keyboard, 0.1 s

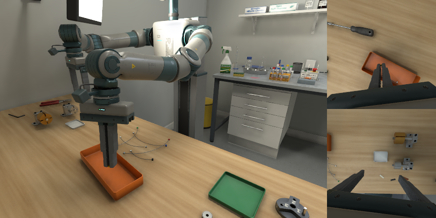R -385 255 836, 0 100 0, -68 0 74, 128. L -153 324 420, -3 99 -15, -98 0 22, 6. Camera 392, -1 38 93, 100 2 0

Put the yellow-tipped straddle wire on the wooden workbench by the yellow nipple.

L> r6 x3
